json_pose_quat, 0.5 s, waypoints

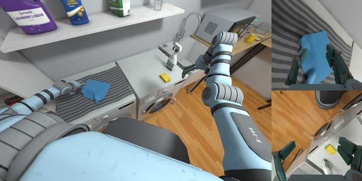R 553 -212 1126, 0 0 -100, 0 100 0, 120. L 366 567 954, 54 25 -80, 84 -26 48, 59. Camera 87 21 1556, 53 16 -83, 30 -95 0
{"right": {"position": [0.553, -0.212, 1.126], "rotation": [0.001, 0.000, -1.000, 0.000], "gripper": 0.120}, "left": {"position": [0.366, 0.567, 0.954], "rotation": [0.078, 0.735, 0.601, 0.302], "gripper": 0.059}}

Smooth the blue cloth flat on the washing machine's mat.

{"left": {"position": [0.406, 0.517, 0.954], "rotation": [0.167, 0.459, 0.825, 0.284], "gripper": 0.050}}
